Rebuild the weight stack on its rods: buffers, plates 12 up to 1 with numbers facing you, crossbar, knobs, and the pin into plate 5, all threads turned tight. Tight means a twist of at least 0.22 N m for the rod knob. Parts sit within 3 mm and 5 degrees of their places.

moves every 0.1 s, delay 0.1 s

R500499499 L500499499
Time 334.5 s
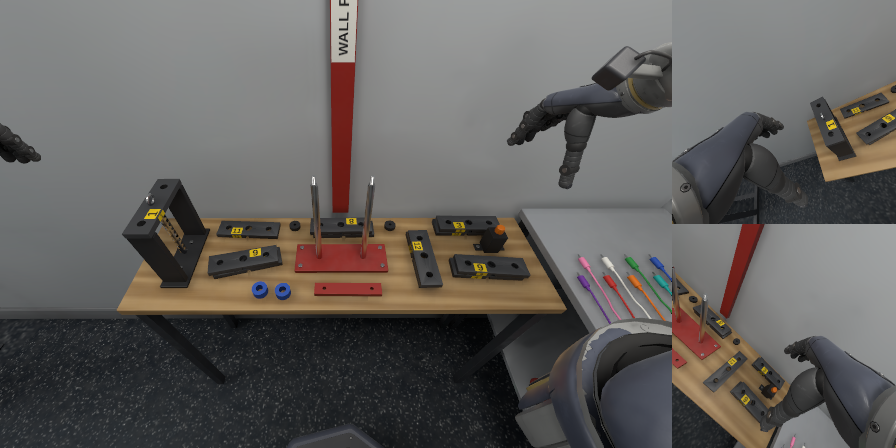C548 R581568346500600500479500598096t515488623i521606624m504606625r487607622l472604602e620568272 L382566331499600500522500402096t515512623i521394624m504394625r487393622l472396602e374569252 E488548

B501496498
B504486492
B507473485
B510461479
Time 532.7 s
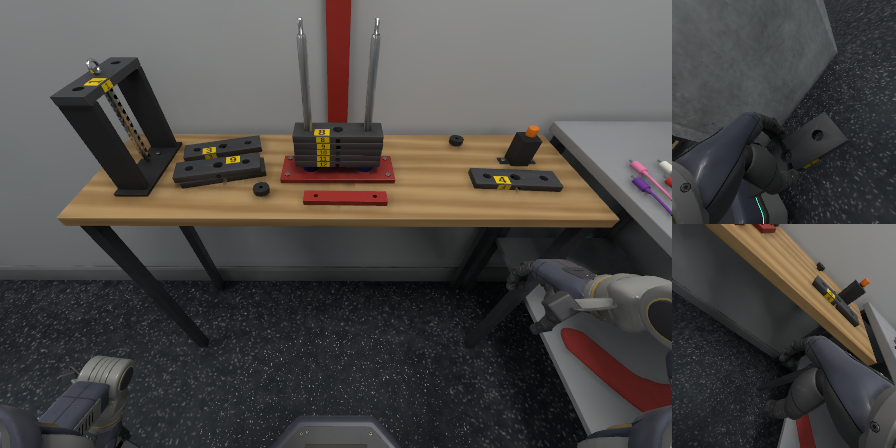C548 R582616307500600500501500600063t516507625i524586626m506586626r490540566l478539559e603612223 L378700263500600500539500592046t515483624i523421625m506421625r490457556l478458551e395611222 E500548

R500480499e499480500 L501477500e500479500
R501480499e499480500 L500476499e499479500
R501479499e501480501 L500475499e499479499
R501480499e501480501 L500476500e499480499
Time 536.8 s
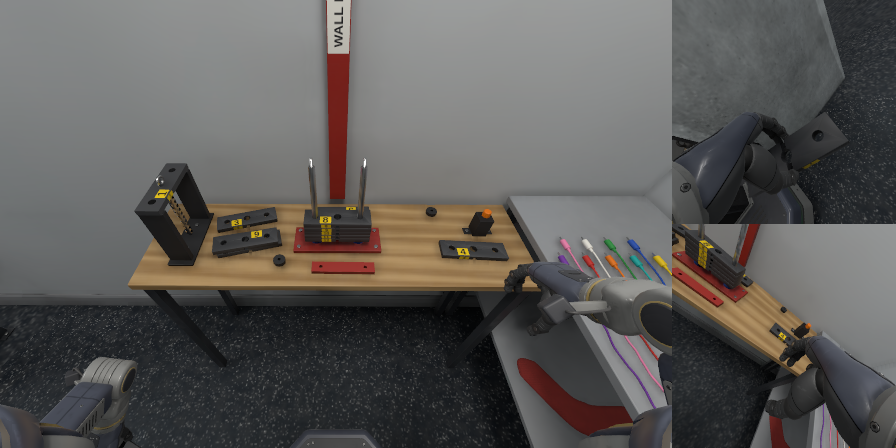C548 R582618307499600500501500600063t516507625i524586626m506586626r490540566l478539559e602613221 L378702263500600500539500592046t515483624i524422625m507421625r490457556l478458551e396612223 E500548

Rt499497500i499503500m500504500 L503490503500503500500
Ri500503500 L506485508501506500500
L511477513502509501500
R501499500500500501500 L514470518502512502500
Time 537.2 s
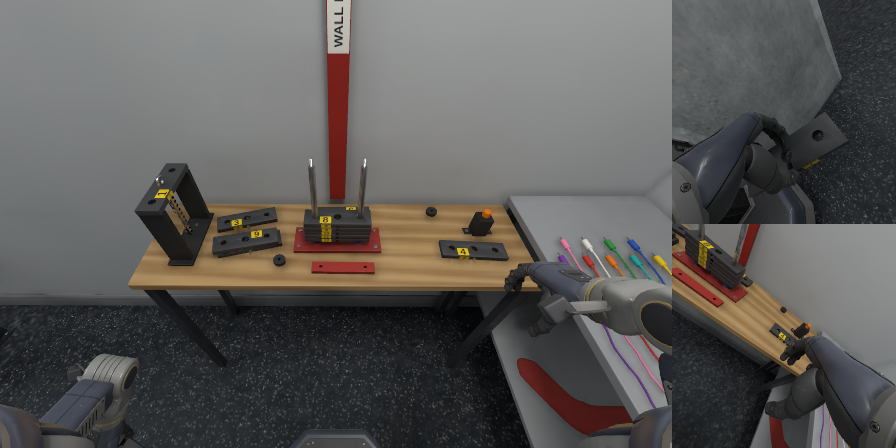C548 R582618307500600500501500600069t515505625i524589626m506589626r490540566l478539559e602613221 L380698265500600501544499590046t515483624i524422625m507421625r490457556l478458551e394610222 E500548

R501499504499500505500 L517465522502515502500
R500499509498501510500 L520462524502517501500e488489508
R499499513497502513500 L520460525502518501500t505463488e487488511
R498499515496501514500 L520460526503518502500e488489514
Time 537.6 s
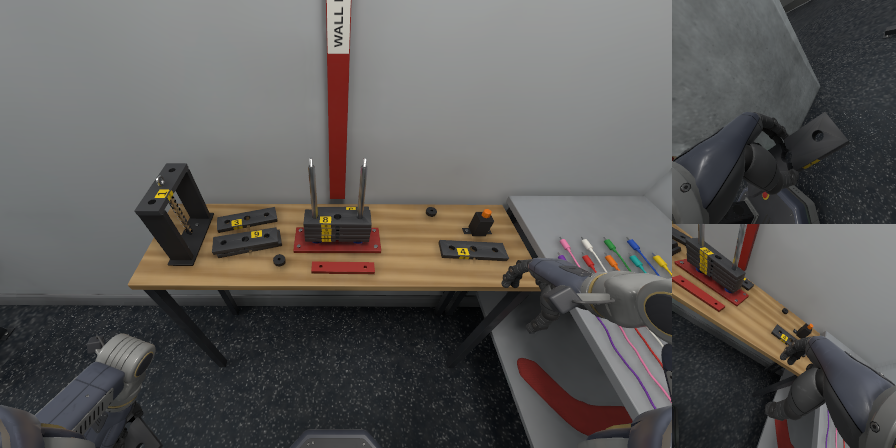C548 R582618309492600498501502600069t515505625i524589626m506590626r490540566l478539559e603613224 L386686274498600503562498579046t515483624i524422625m507421625r490457556l478458551e391607224 E500548

R498500515497501514500 L520460525503518502500e489490516
R498500515497502515500 L520461525503518501500e490491518
R498499515497502515500 L521461525503517501500e490492521
R499499514497502514500 L521462525503517501500e491492524
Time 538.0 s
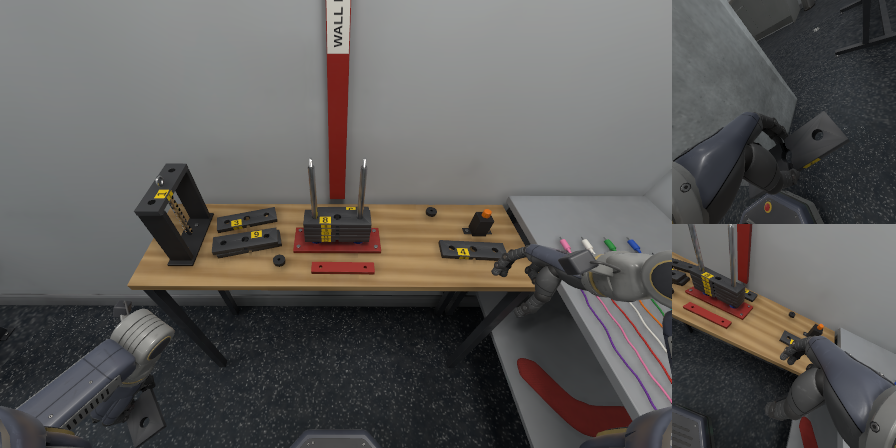C548 R579618316470595493502508600070t515505625i524589626m506590626r490540566l478539559e606612231 L395670286498600508581497559046t516483624i524422625m507422625r490457556l478458551e386603231 E500548

R498500514497502515500 L523463525503518500500e493492525
R498500515497502515500 L524464525503518500500e495493527
R498500515497501514500 L527465525504518500500e497494529
R498500515497502514500 L529466525505517499500e498494530
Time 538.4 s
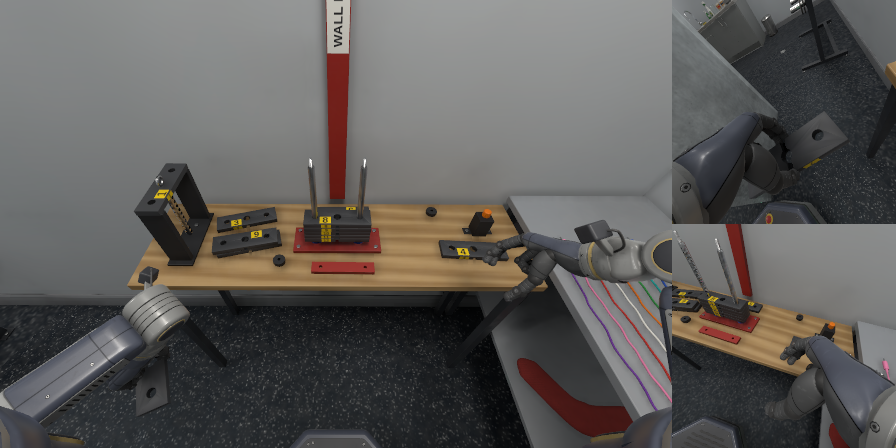C548 R577617324447584489502515599070t515505625i524589626m506590626r490540566l478539559e606612238 L407652299500599513595496531046t516483624i524422625m507422625r490457556l478458551e383599245 E500548

R497500514497502515500 L532468524505517497500e499493532
R497500514497502515500 L534470524505517497500e499492534
R498500514497502514500 L536472524507516496500e503492534
R497501514497502514500 L538474523507516495500e507495532
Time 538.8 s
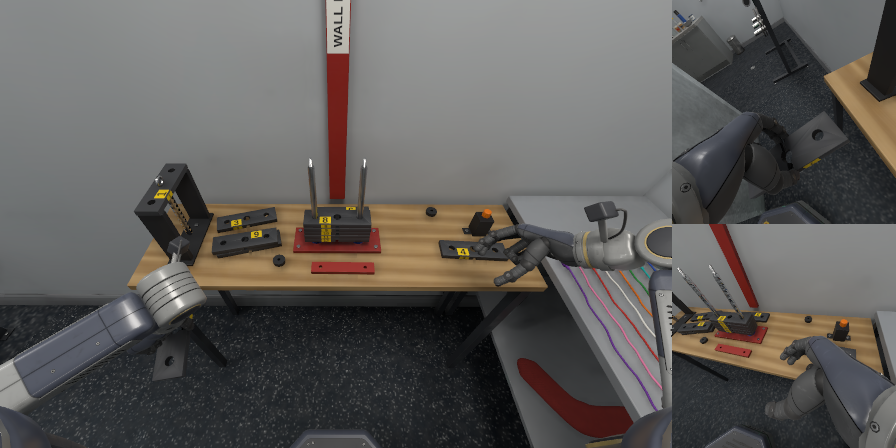C548 R575617331429569487501520598070t515505625i524589626m506590626r490540566l478539559e605613244 L422640311508598520599491505046t516483624i524422625m507422625r490457556l478458551e383596260 E500548

R497501514497502515500 L540477522507516495500e510498532
R497501514497501515500 L541479521507515494500e512500530
R497501515497501514500 L543482520507514492500e513501527
R496500514496502514500 L544485519507513492500e515501526
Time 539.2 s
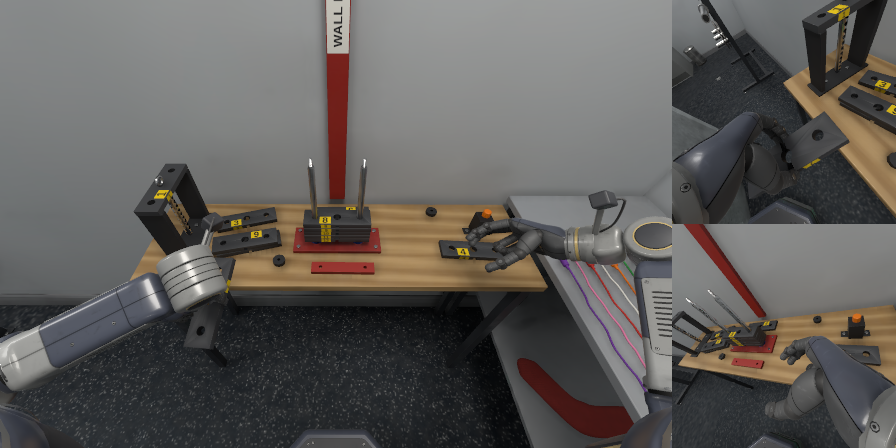C548 R573617338415550485498525597070t515505625i524589626m506590626r490540566l478539559e604614249 L440631321522594526597483480046t515483624i523422625m507421625r490457556l478458551e389596273 E500548

R496500514496502515500 L545488518508512491500e516502524
R496501514497502515500 L545490517508512490500e516503520
R495501514497502514500 L546491516507511490500e517504519
R495500514497502514500 L546492516507511490500e518504517
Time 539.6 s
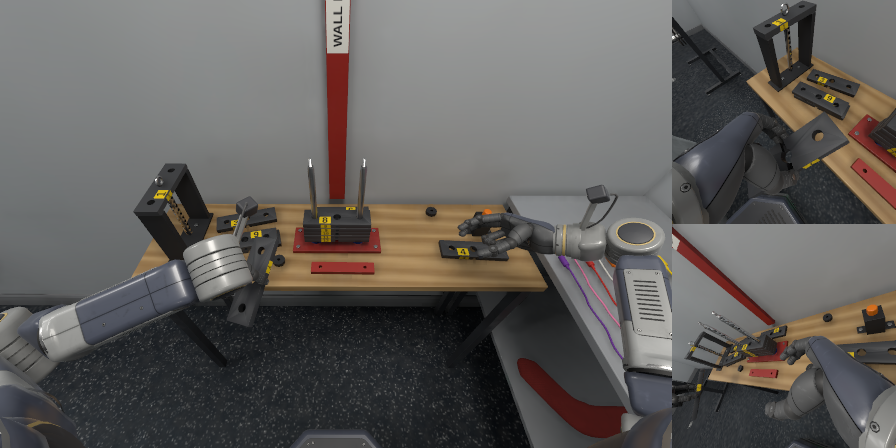C548 R571617345405529485494530595070t515505625i524589626m506590626r490540566l478539559e602615254 L461627330539587529588474460046t515482624i523422625m507421625r490457556l478458551e396598283 E500548

R496501514497502515500 L546494516507511489500e516505514
R496501514497502515500 L546494516507510489500e517505514
R495501513497502514500 L546494516507510489500e518504514
R494500513496502514500 L546493516507511489500e518504512
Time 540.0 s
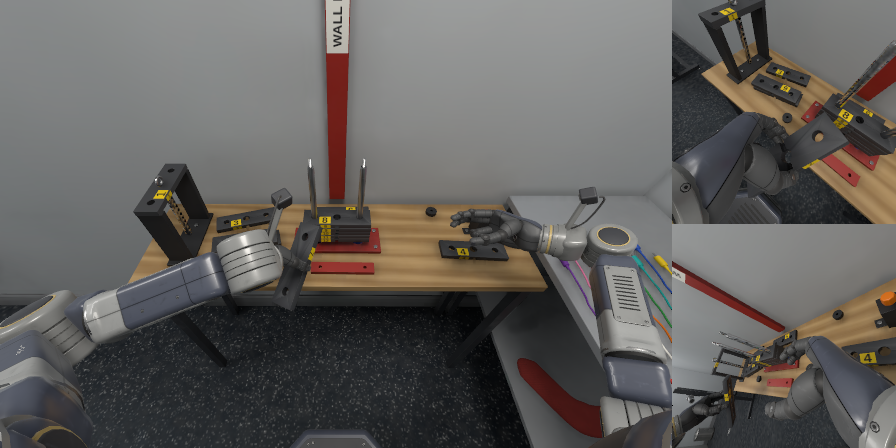C548 R569617352401506487489533594070t515505625i524589626m506590626r490540566l478539559e599616260 L483625337557577529575466444046t514482624i523422625m507421625r490457556l478458551e404600290 E500548

R494500514496502514500 L546493516507511489500e518504511
R494500514497502515500 L546493517507510489500e518503511
R494501514497502515500 L546494517507510489500e519503510
R494501513497501514500 L546494517507511489500e519503509
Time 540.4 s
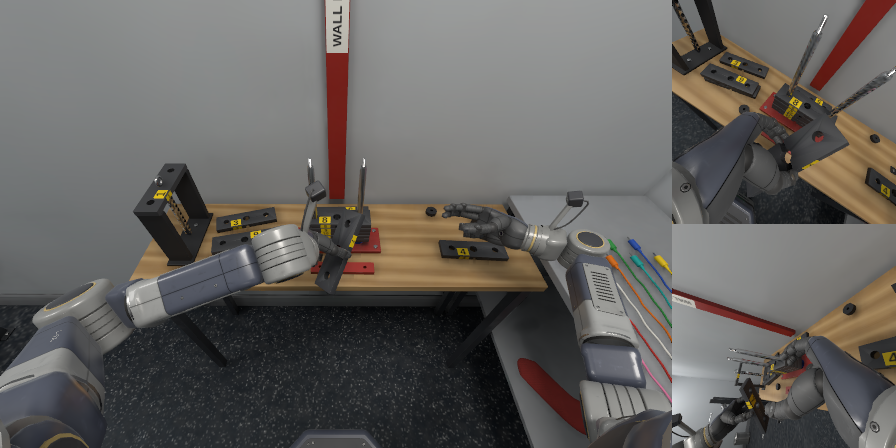C548 R567616358402486489485535593070t515505625i524589626m506590626r490540566l478539559e596617264 L503623344571566526561461431046t513482624i523422625m507421625r490457556l478458551e411601294 E500548

R494500512497501512500 L546494517507511489500e520502510
R495499509497502510500 L546493517507510489500e521501510
R497499504499501506500 L546493517507510489500e523500510
L544493517507510489500t509464488m499519494e523499510
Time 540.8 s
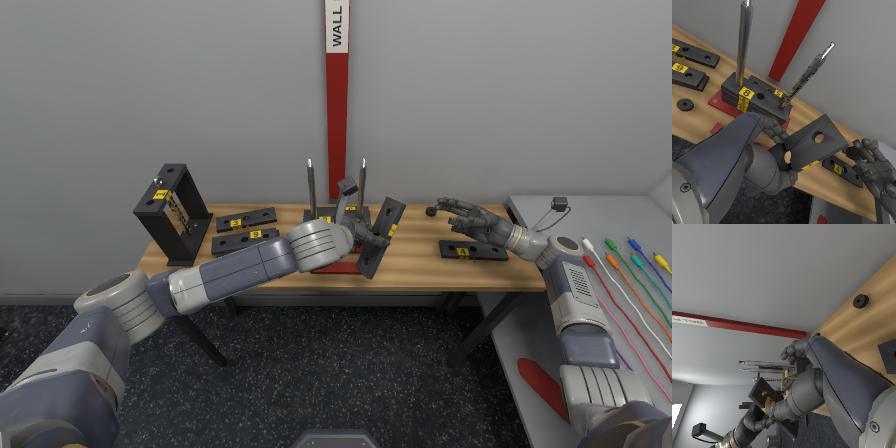C548 R565616364406467492480536591070t515505625i524589626m506590626r490540566l478539559e592617269 L525622351584552518542460419045t513482624i523422625m507421625r490457556l478458551e421602298 E500548

R499498499500500500500 L538493515506509490500e521498509
L531493512505507492500e518497507
L521494509504505494500e514497505
L513494506503503495500e509498504
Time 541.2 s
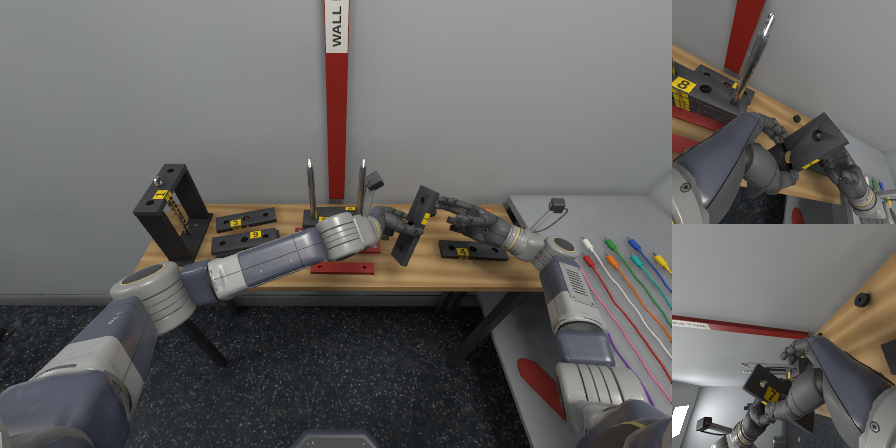C548 R564616364407465492479535591070t515505625i524589626m506590626r490540566l478539559e592617270 L545621358592538509524463410046t514482624i523421625m507421625r490457556l478458551e432602303 E500548

L505495503e504498503
hold
hold
hold
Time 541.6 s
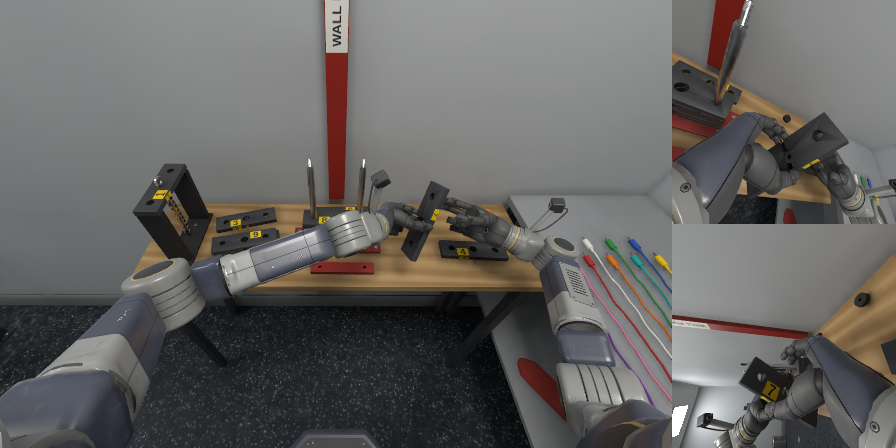C548 R564616364407465492479536591070t515505625i524589626m506590626r490540566l478539559e592617270 L547620360593535508521464409046t514482624i523421625m506421625r490457556l478458551e433601303 E500548

hold
hold
hold
R497498497 L498496497
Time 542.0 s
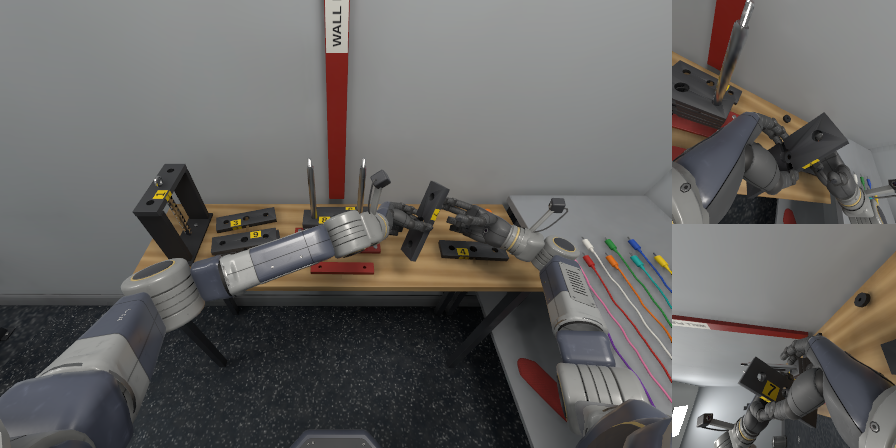C548 R564616364407465492479536591070t515505625i524589626m506590626r490540566l478539559e592617270 L547620360593535508521464409046t514482624i523421625m506421625r490457556l478458551e433601303 E500548

R497497497 L498495497
hold
hold
hold
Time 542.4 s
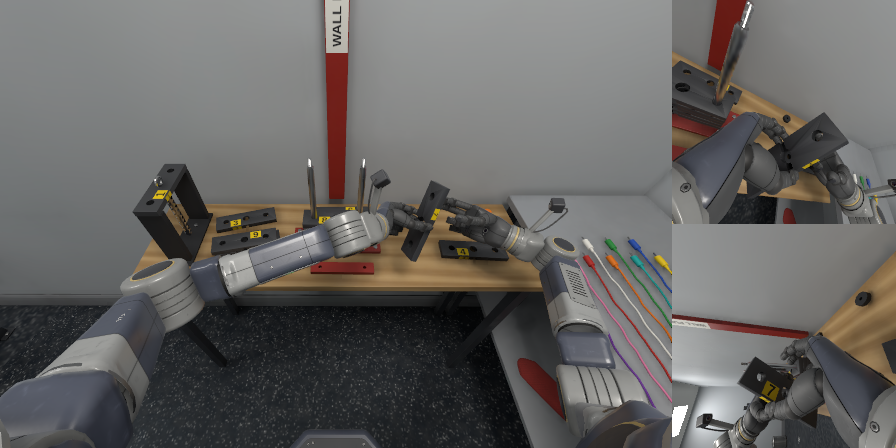C548 R564616364407465492479536591070t515505625i524589626m506590626r490540566l478539559e592617269 L547619359593535508521464409046t514482624i523421625m506421625r490457556l478458551e433601303 E500548

R493497499500500501500
R486495499500499502500 L498497498
R484494498500498503500
R485494498
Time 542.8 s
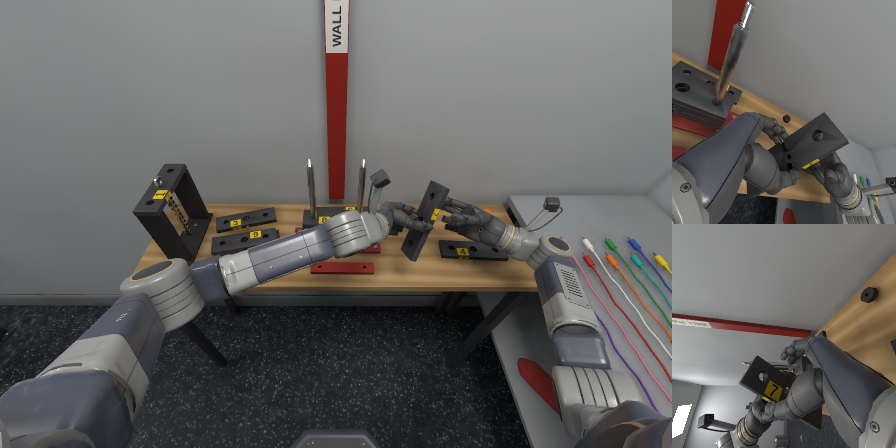C548 R560615364408462491477535591070t515505625i524589626m506590626r490540566l478539559e590619269 L547619359593535508521464409046t514482624i523421625m506421625r490457556l478458551e432601303 E500548

R486495498500500501500
R488495498
R489495497
R490495497
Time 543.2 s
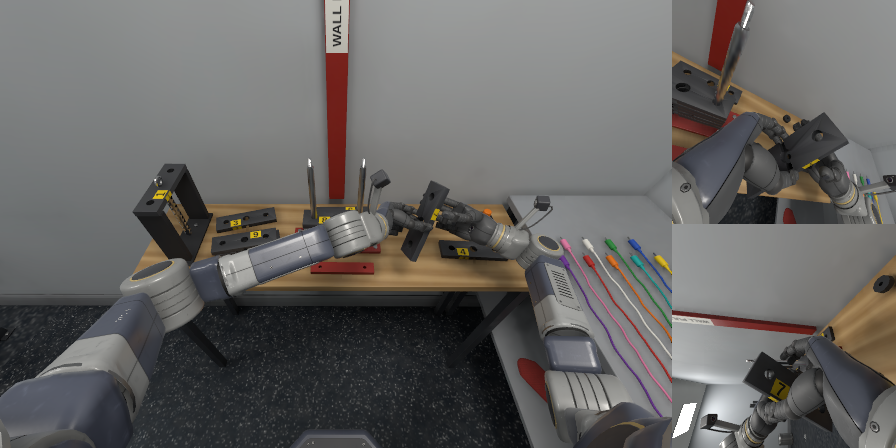C548 R555613364408461491477535591070t515505625i524589626m506590626r490540566l478539559e588620268 L547619359593535508521464409046t514482624i523421625m506421625r490457556l478458551e433601303 E500548

R494496498
hold
hold
R499499498t500502500i500497500m500496500
Rt500509500i500489500m500488500
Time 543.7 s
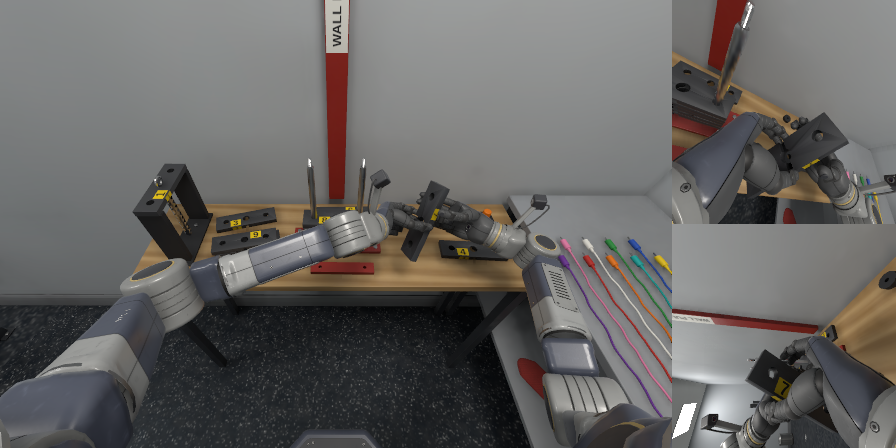C548 R553612364408461491477535591068t515505625i524588626m506589626r490540566l478539559e588621267 L547619359593535508521464409046t514482624i523421625m506421625r490457556l478458551e433601303 E500548

Ri500489500m500488500
Rt500509500i500489500m500487500
Rt500509499i500501499m500500499
Rt501511499i499494499m500494498r500500499
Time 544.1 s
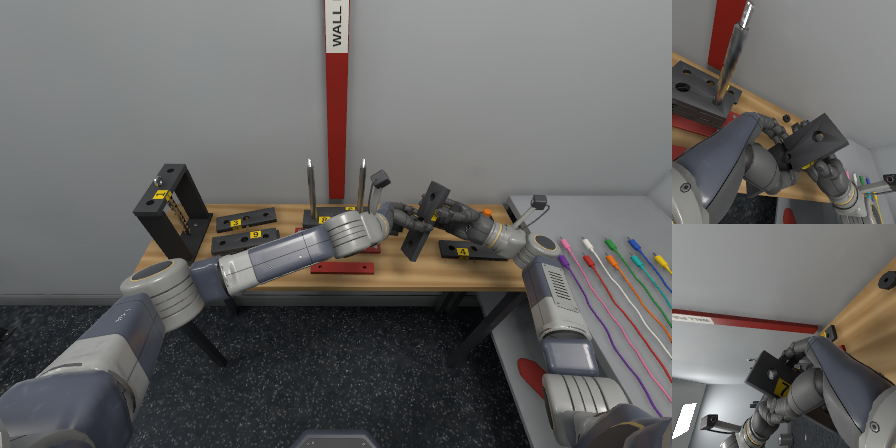C548 R553612364408461491477535591051t515512625i524579626m506579626r490540566l478539559e588621267 L547619359593535508521464409045t514482624i523422625m506421625r490457556l478458551e433601303 E500548

Rt502525495i498487498m500487496r500500497l501500498
Rt503535490i498479496m499479493
Rr500500497l501500497 Lt509463488
Rt503537489i498477495m499477493r500500497
